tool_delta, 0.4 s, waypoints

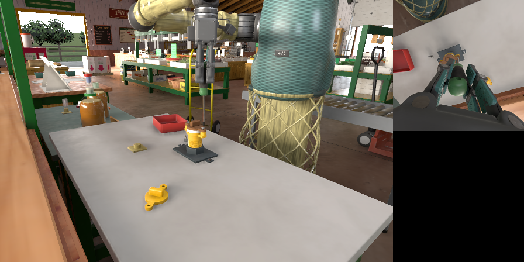R 24 75 717, 0 100 0, 2 0 -100, 28. Camera 331, 0 32 95, 100 -2 0

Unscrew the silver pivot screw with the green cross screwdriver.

R499500499501500594487
